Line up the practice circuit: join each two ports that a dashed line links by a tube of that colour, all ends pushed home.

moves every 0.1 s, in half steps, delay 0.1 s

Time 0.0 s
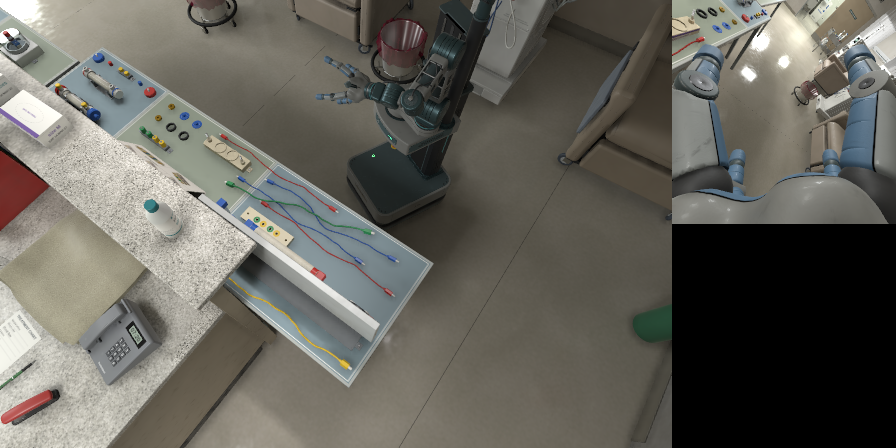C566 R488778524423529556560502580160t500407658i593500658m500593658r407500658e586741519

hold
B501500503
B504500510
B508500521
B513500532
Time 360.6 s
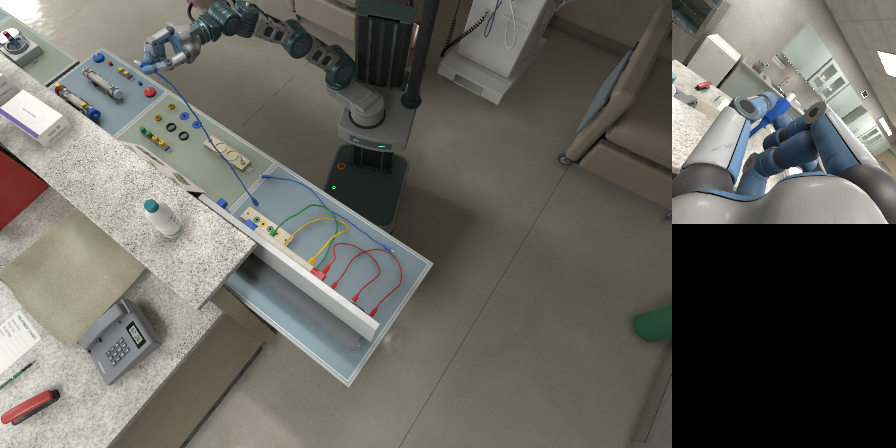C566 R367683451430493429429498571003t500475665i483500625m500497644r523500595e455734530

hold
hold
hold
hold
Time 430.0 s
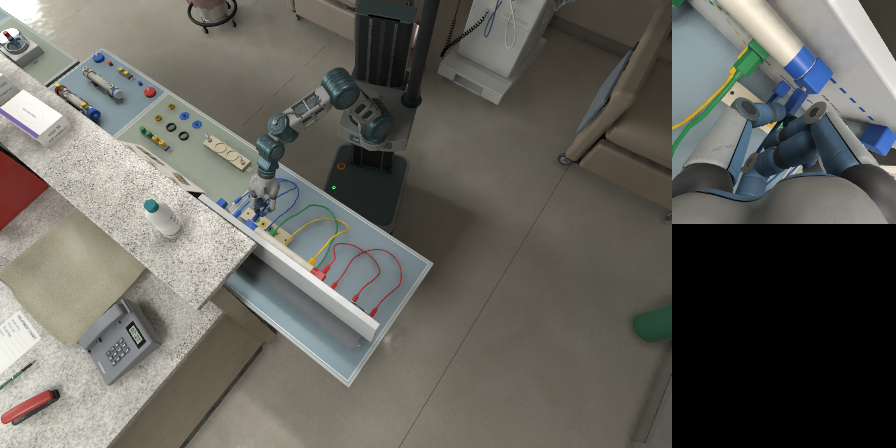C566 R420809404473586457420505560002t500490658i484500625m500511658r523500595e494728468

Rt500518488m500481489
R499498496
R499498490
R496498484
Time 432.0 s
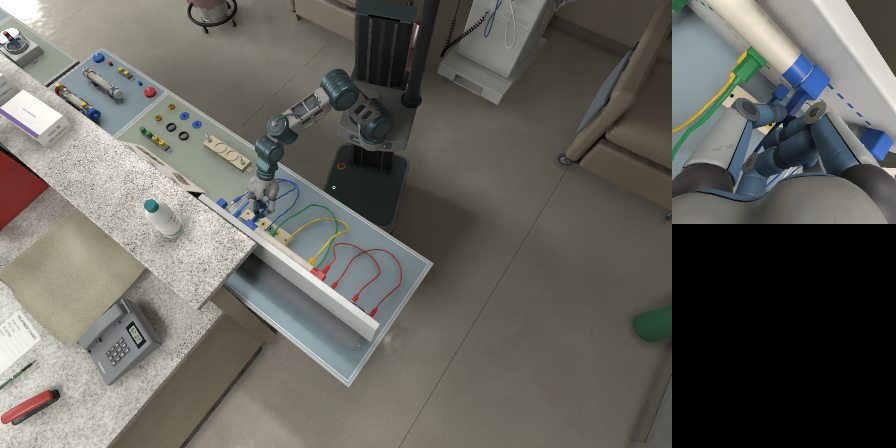C566 R420808402473587458421505560001t500491657i484500625m500511658r523500595e493728467

Rt500502499m500493497
Rt500503498m500490495
Rt500492499m500507500
R499498499t500488498m500509500
Rt500488498
Rt500488497m500509500
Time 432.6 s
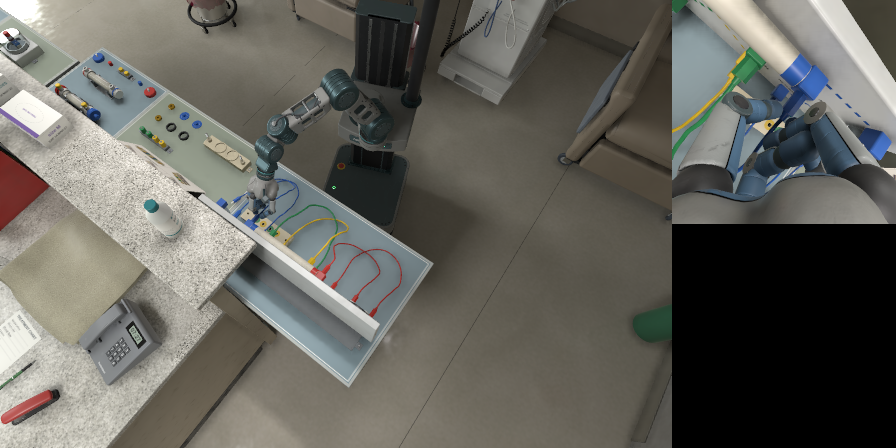C566 R419808402473586457420505560016t500482656i484500625m500517658r523500595e493728467

Rt500481501m500509499
Rm500509499
Rt500489503m500508500
hold
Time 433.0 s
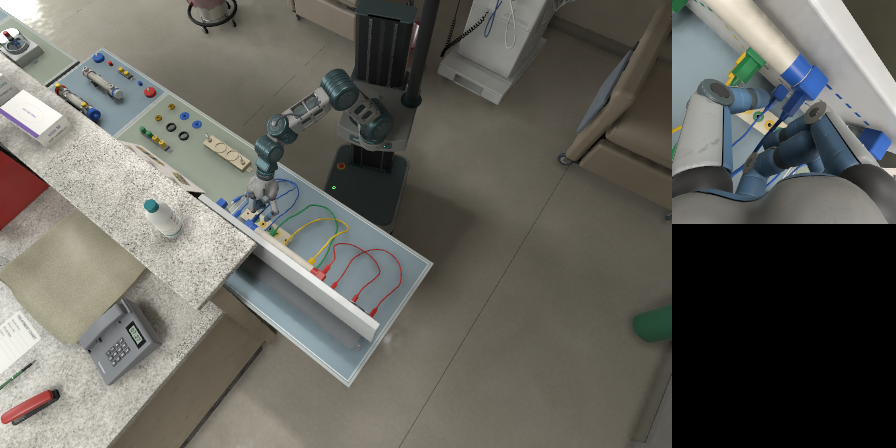C566 R419808402473586457420505560045t500463656i484500625m500527657r523500595e493728467

hold
hold
R507484510
R515468522
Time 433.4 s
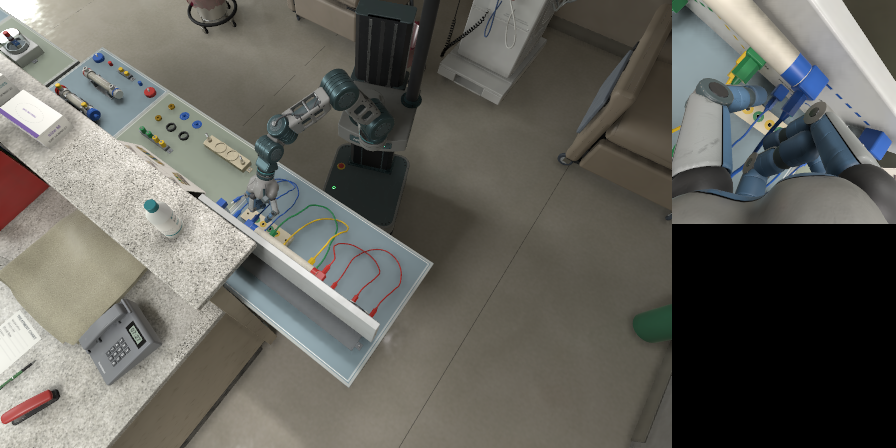C566 R420808402473586457420505560050t500461658i484500625m500530658r523500595e493728467

R527454538
R531454550500502500500
R524474569496506498500
R508502581492510494500
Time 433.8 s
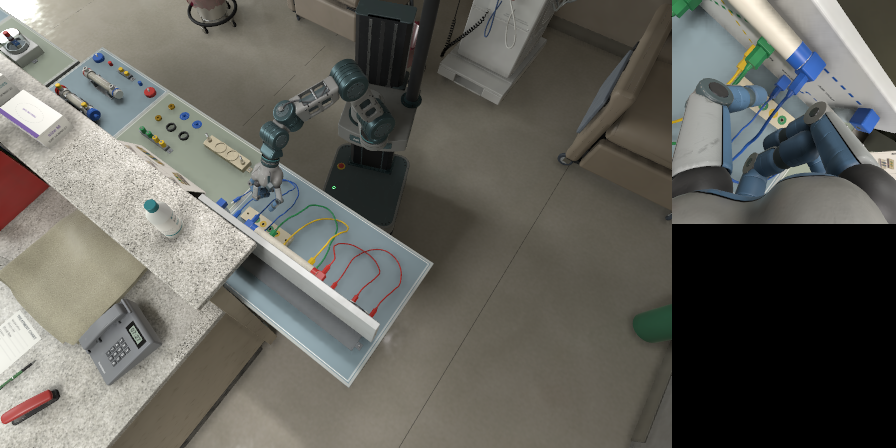C566 R425799411472586457421505561050t500461658i484500625m500530658r523500595e501724472

R479534577489516491500
R456556569488520490500
R444568564486522491500
R443568562486524491500e439522517
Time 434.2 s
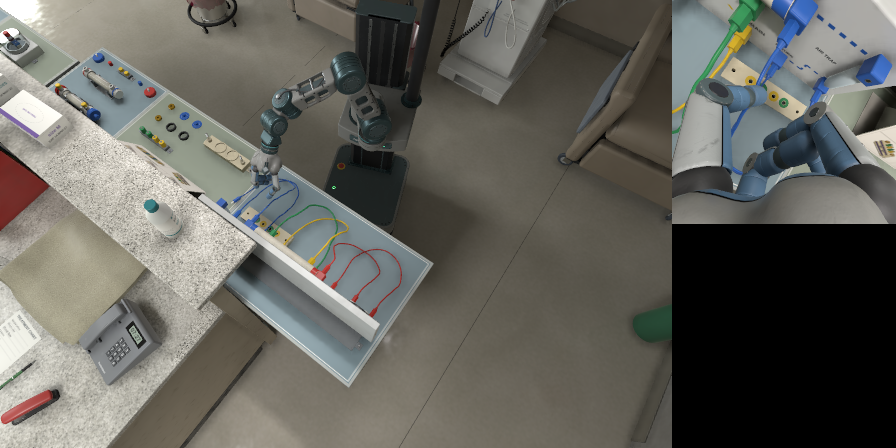C566 R420807426472584453430515569050t500461658i484500625m500530658r523500595e500723478

R443568562485524490500e434530521
R443568562483522491500
R443568562485522492500
R443568562485524492500
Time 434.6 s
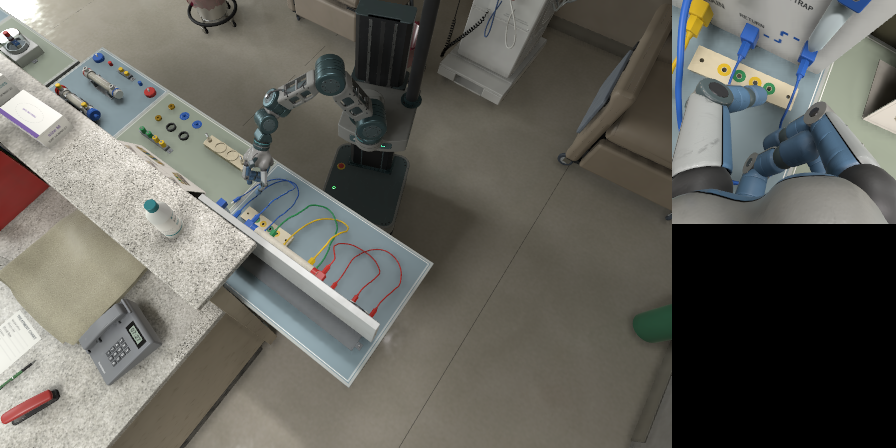C566 R408821439469580449443528578050t500461658i484500625m500530658r523500596e486728482

R445568561485524492500
R446568562485522492500
R447572561485522492500
R450572555486522494500
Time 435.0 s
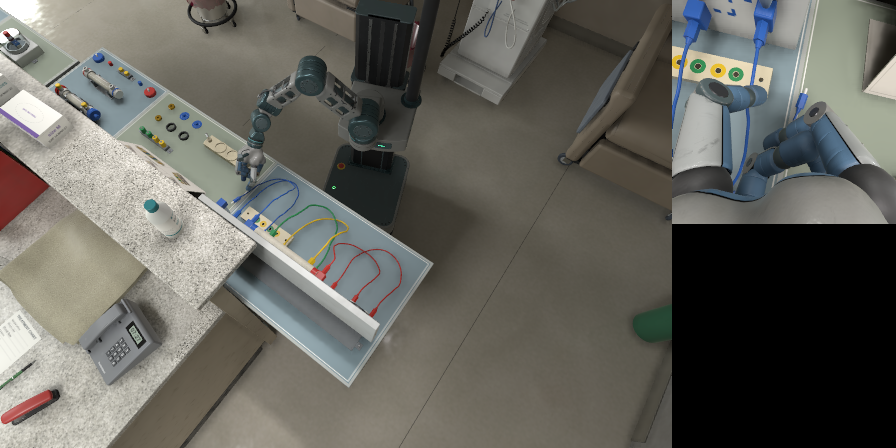C566 R396835451465577446459539582050t500461658i484500625m500530658r523500596e470736490

R461568543489518497500
R475562529492512500500
R487550515494506500500
R496536507
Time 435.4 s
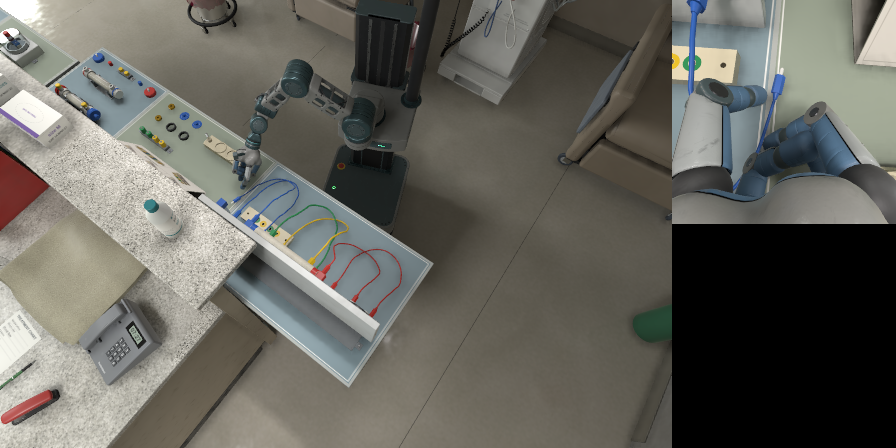C566 R388849459461573444469547583050t500461658i484500625m500530658r523500596e457746497

R499518501
hold
hold
Rm500491501
Rm500485497
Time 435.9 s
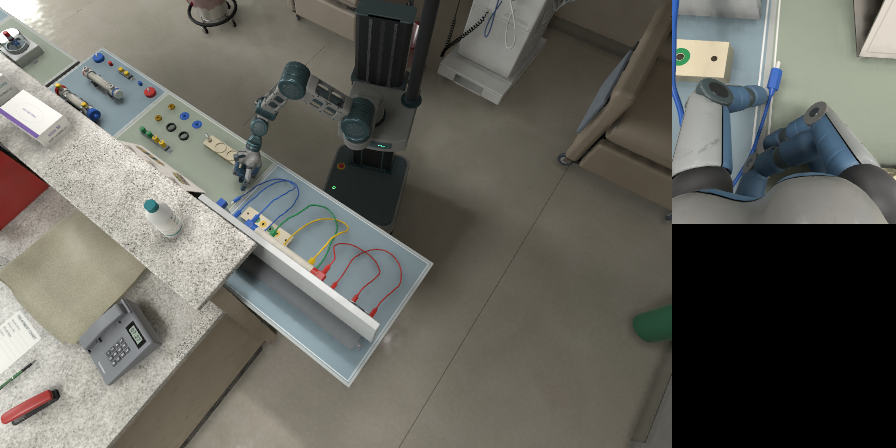C566 R388853460461573444469547583050t500461658i484500625m500530658r523500596e454750499

Rm500482493
Rm500481491
Rm500483491
Rm500485493
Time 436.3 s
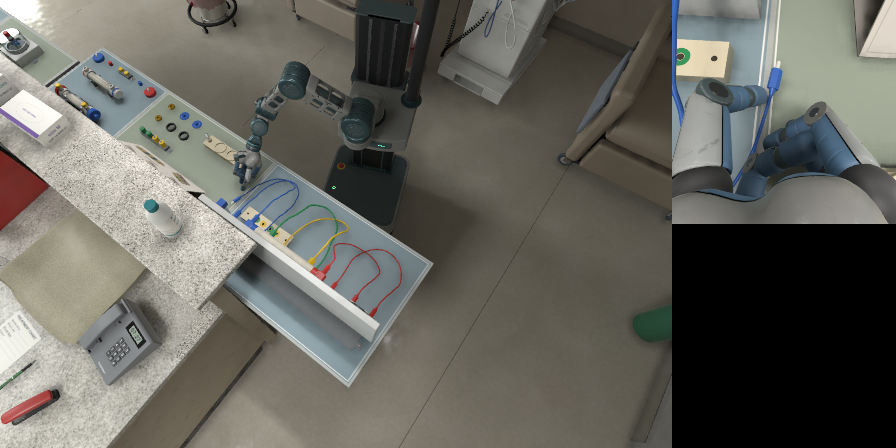C566 R388853460461573444469547583033t500461658i484500625m500513653r523500596e455750499

Rm500486493
Rm500488493
hold
hold
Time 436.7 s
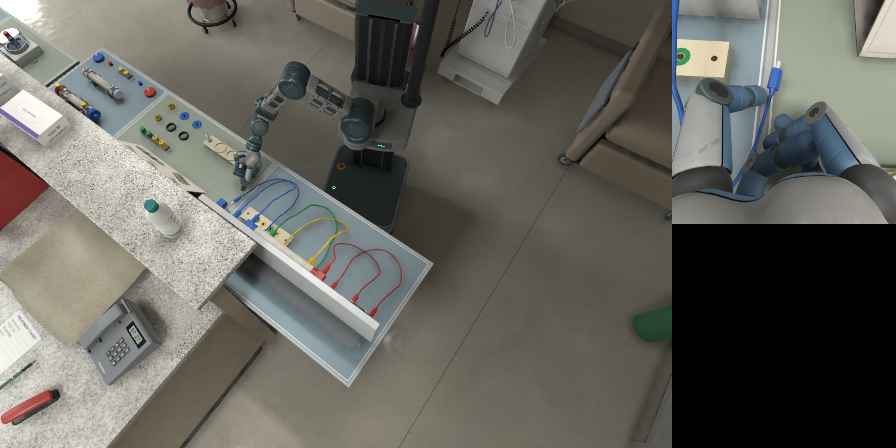C566 R388853460461573444469547583017t500461658i484500625m500497645r523500595e455750499

R489508488500502500500
R478514474
R468520464
R467520465
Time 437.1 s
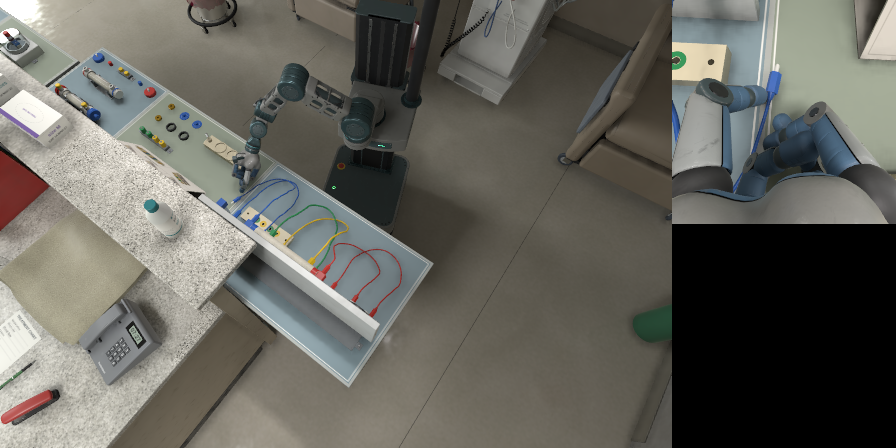C566 R386854457461573444470547583016t500461658i484500625m500496644r523500595e453751497

R474526472500502500500
R482530481e485530487
R490526490e493524493
R499520496
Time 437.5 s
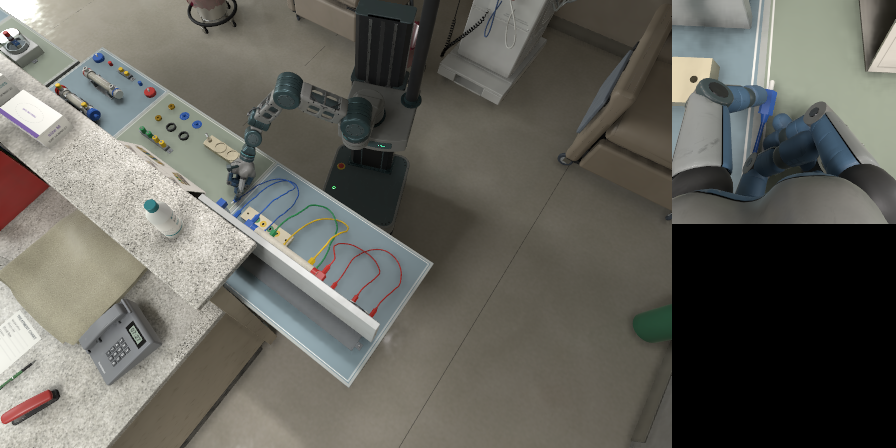C566 R380860451461573445471547583016t500461658i484500625m500496644r523500595e448757493

R500512500
Rt500502500
hold
hold
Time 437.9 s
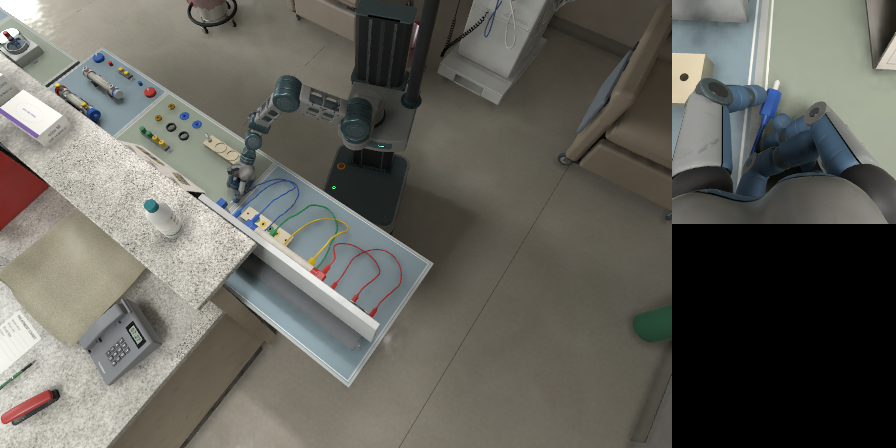C566 R380862451460573445471547583016t500461658i484500625m500496644r523500595e447759493

Rt500501499
Rt500516502
Rt500513503
hold
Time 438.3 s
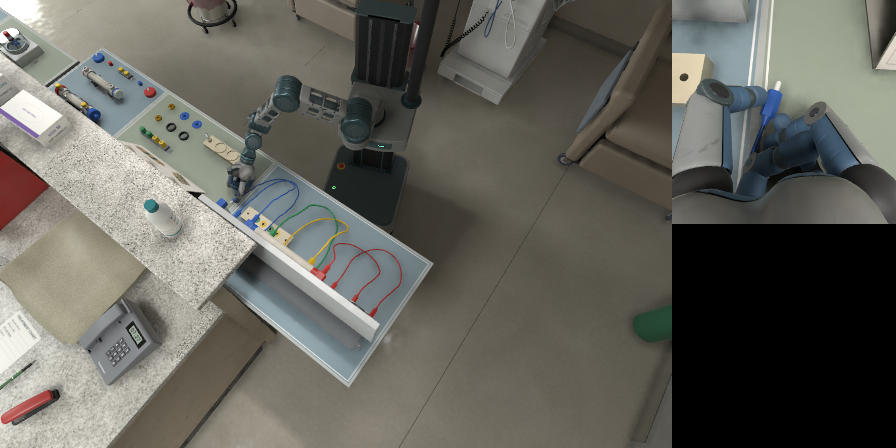C566 R380862451460573445471547583013t500463658i484500625m500496644r523500595e448759493

Rm500494495
Rm500490493
Rm500487489
Rm500486488
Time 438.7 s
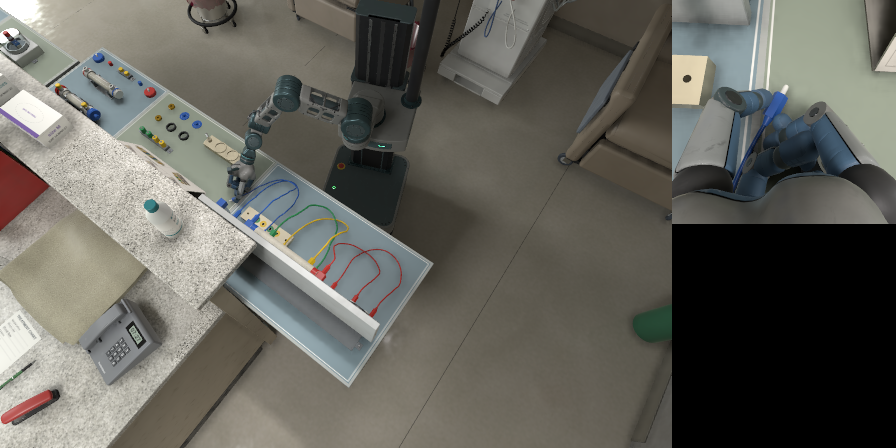C566 R380862450460573444470548583008t500468662i484500625m500496644r523500595e448759493

Rm500486487
Rm500489490
Rm500488489
Rm500487488
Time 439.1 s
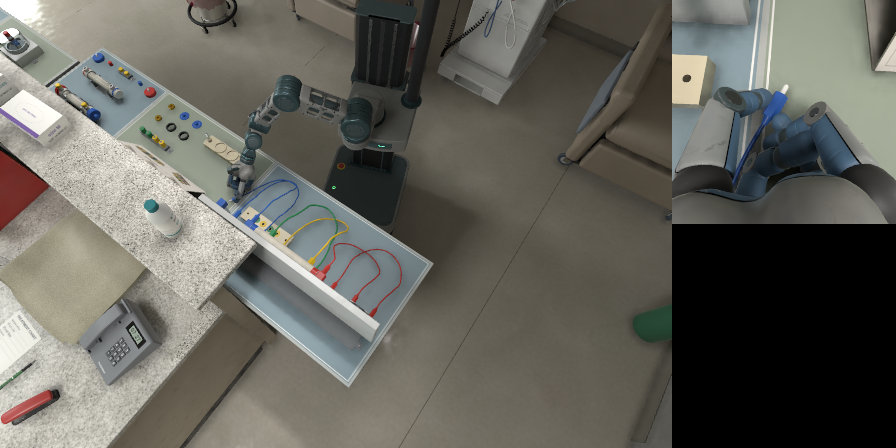C566 R380862450460573444470548583008t500468662i483500624m500495644r523500595e448759493

Rm500493494
Rm500494495
Rm500495496
R500504500m500492494
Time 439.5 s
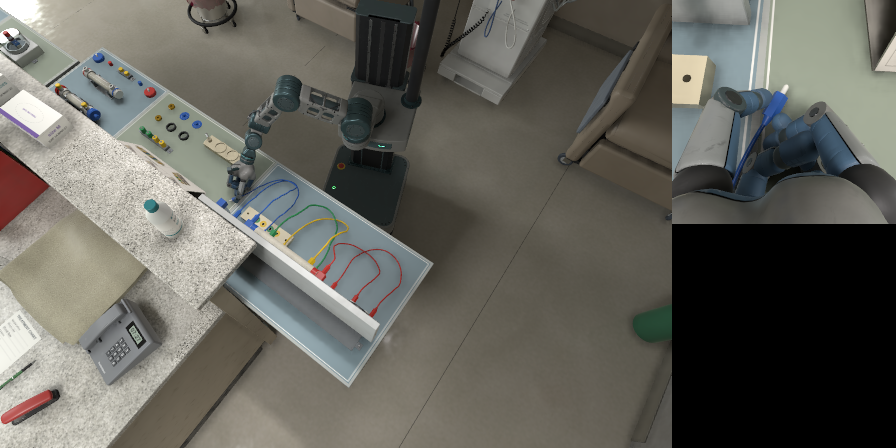C566 R380862450460573444470548583008t500468662i483500624m500495644r523500595e448759493

R500502500m500489490
Rm500486487
Rm500485485
hold
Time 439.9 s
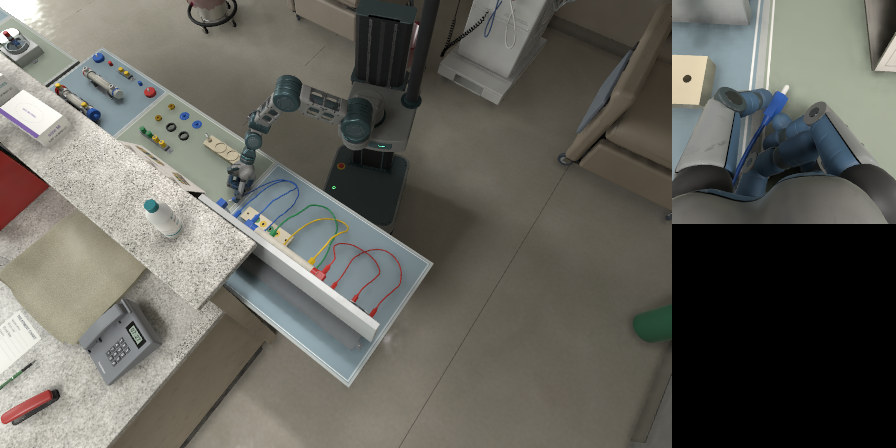C566 R380862450460573444471547583008t500468662i483500624m500495644r523500595e448759493

hold
hold
Rt500524495m500494496
Rm500492494
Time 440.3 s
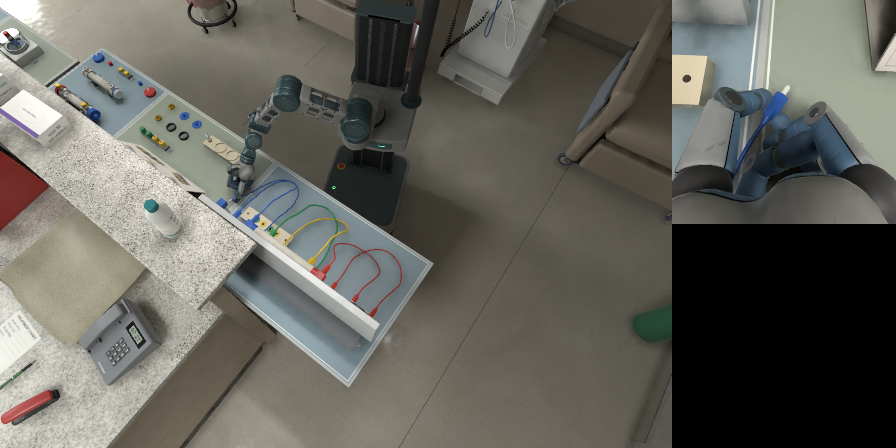C566 R380862450460573444471547583007t500468662i483500624m500494643r523500595e448759493

Rt500523494m500489492
Rm500486489
Rm500485487
Rm500485486
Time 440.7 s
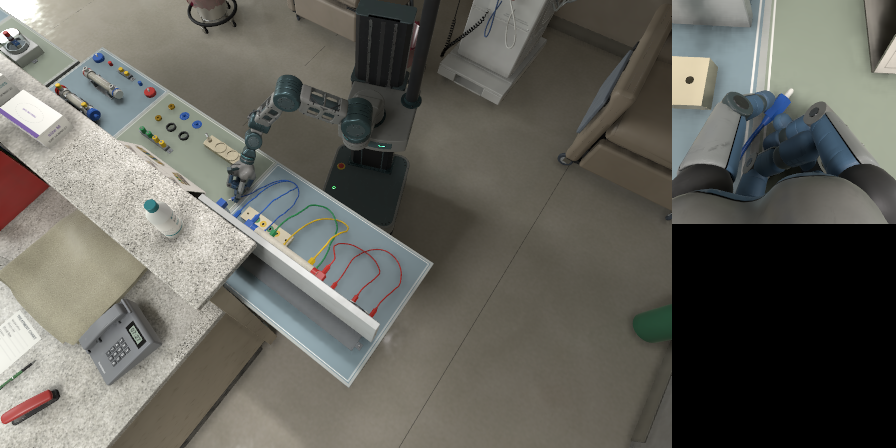C566 R380861450460573444470548583005t500472664i484500625m500496645r523500595e448759493

hold
hold
hold
R500494503
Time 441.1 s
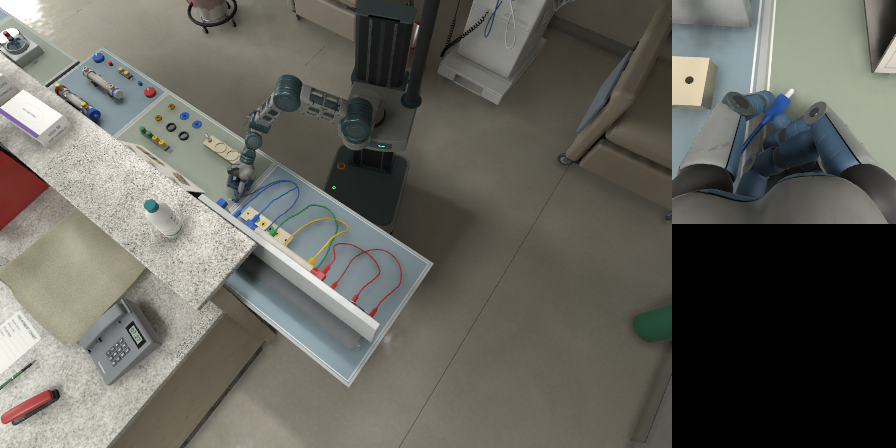C566 R380861450460573444470548583005t500472664i484500625m500496645r523500595e448759493

R500478500500500500500
R500456497501498501500
R504442496506496503500
R509432492513490507500
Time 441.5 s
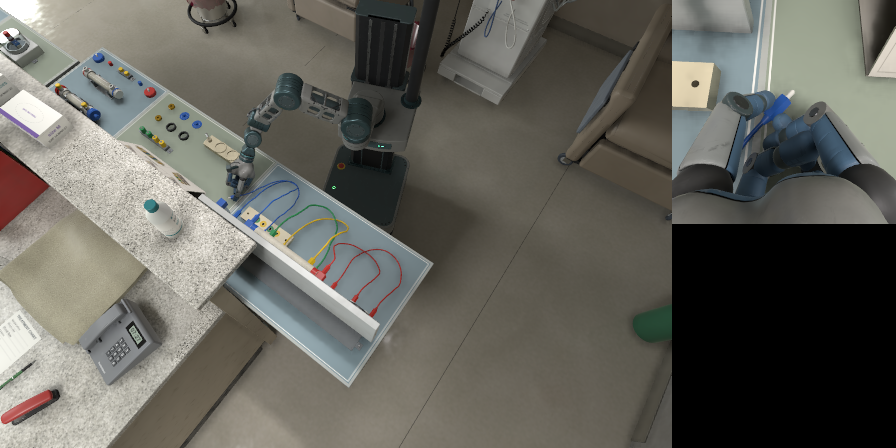C566 R380857450460573444470547583004t500472664i484500624m500496644r523500595e450756493

R513430488518482510500
R514434489522478512500
R516440488522476512500
R515444486524476513500
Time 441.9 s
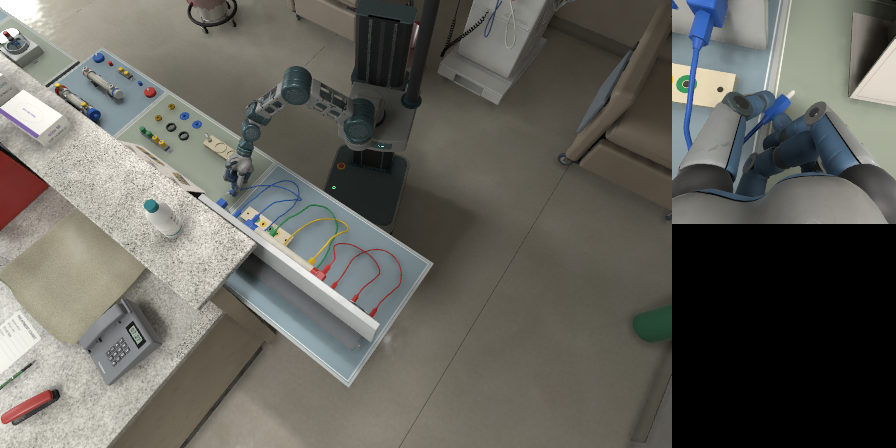C566 R382843449461576448458535584004t500472664i483500624m500496644r523500595e458745489

R515446483524476513500
R515446483525478512500
R515444483525478512500
R515444481524476511500
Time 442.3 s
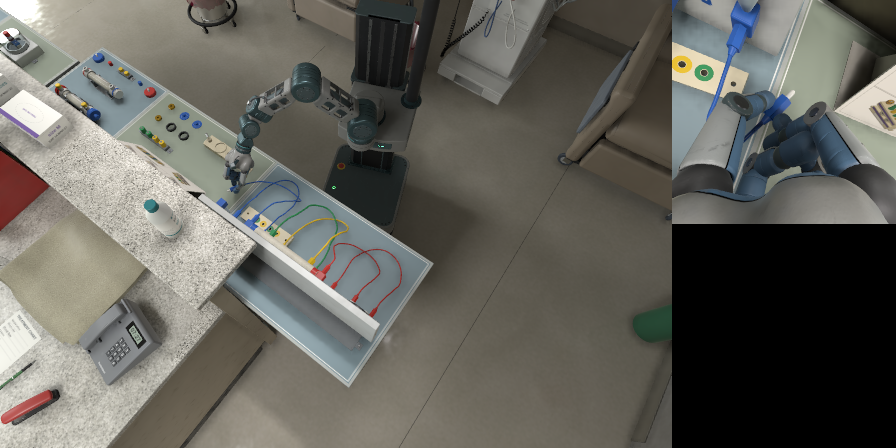C566 R386831446462581455441516579004t500472664i483500624m500496644r523500595e467738484

R513444479524476511500
R511444476524476511500
R512442472524474511500
R514440465524474511500
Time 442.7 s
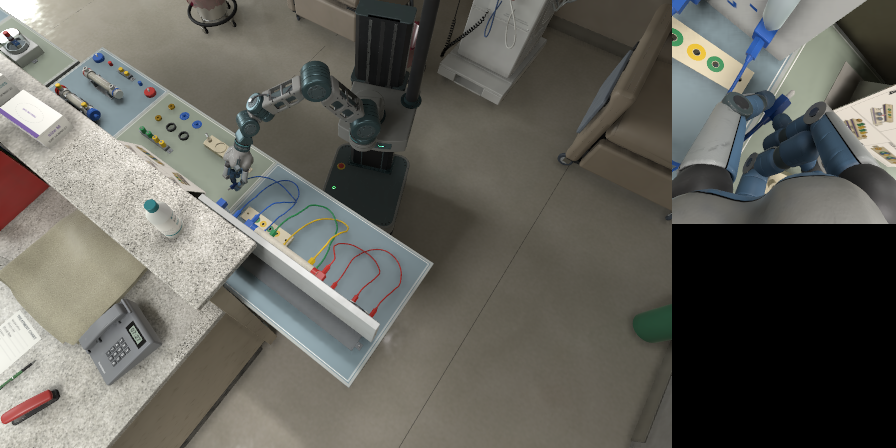C566 R388820442462584463428498569004t500472664i483500624m500496644r523500595e475732480

R513440458522476509500
R513448449517482506500
R511460448511488503500
R510474455
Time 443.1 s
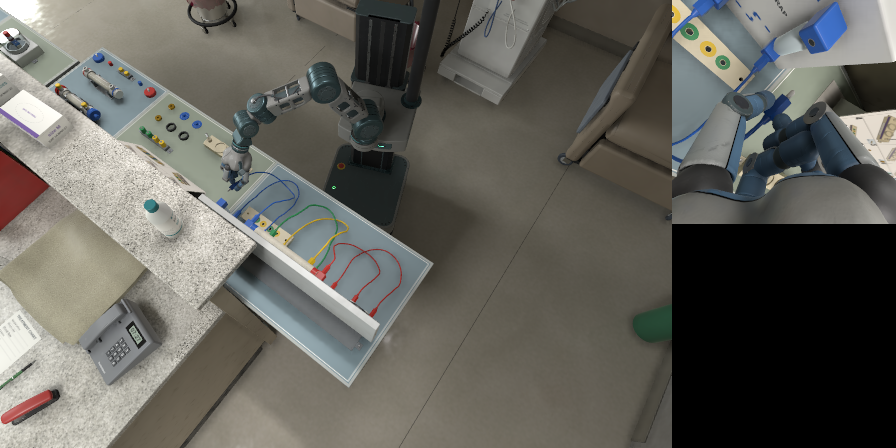C566 R391808434462587469418483555004t500472664i483500624m500496644r523500595e481730475

R507486466
R503494483
R500498494
hold
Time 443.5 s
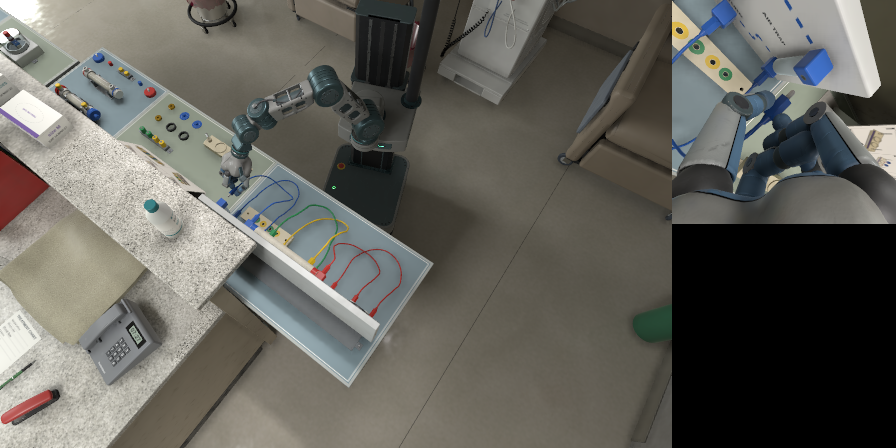C566 R393804427462588470417482552004t500472664i483500624m500496644r523500595e482730472

hold
hold
hold
R495500491498494507500
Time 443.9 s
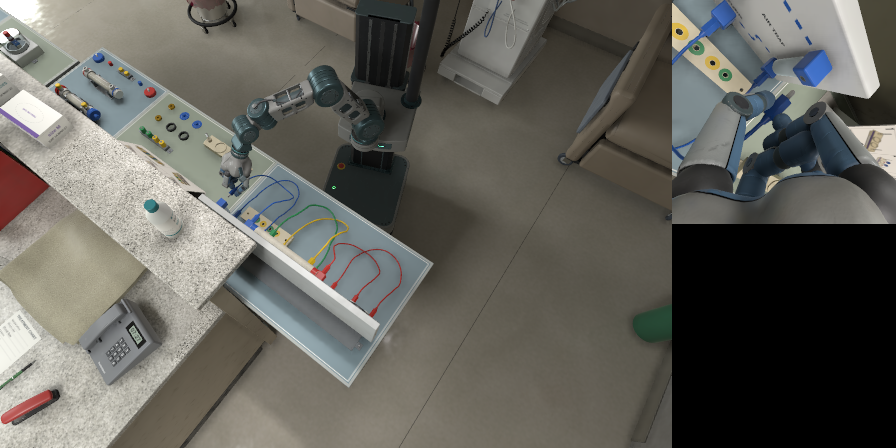C566 R393804426462588470417482552004t500472664i483500624m500496644r523500595e482730472

R491502481495488513500
R491502481
R492500488
R492498491499500501500
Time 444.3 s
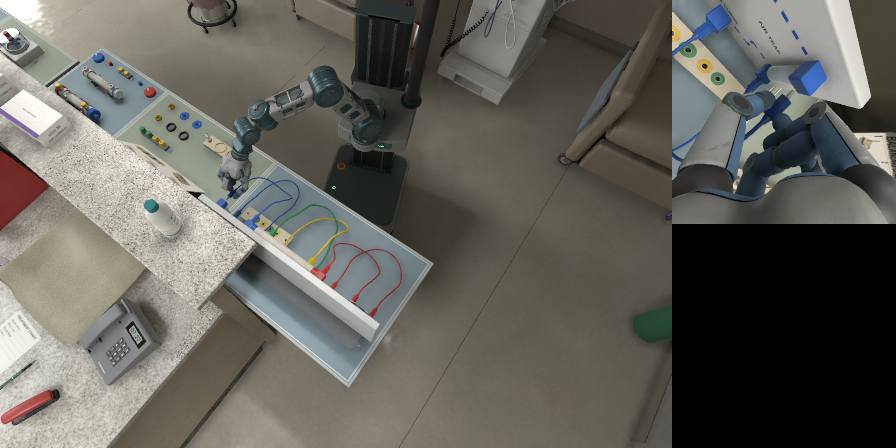C566 R391804424459585466415478548004t500472664i483500624m500496644r523500595e482730472

R493500490
hold
R499500499
hold
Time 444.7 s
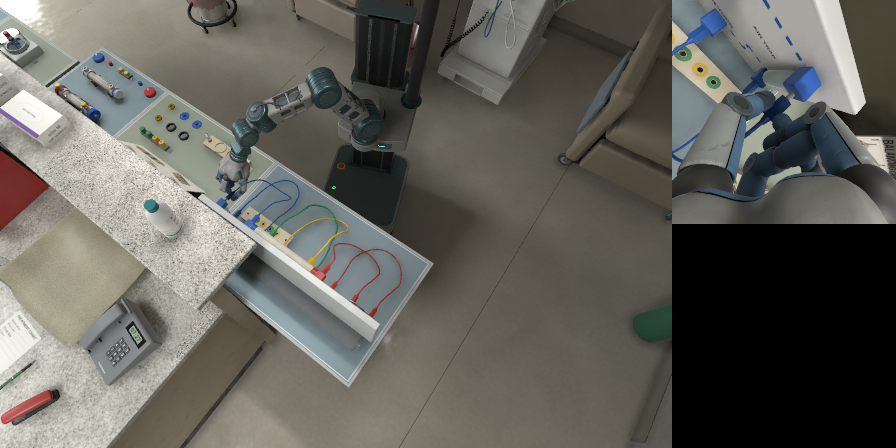C566 R390804422459584466415478548004t500473664i483500624m500496644r523500595e481731471

hold
hold
R497498497
R496500493
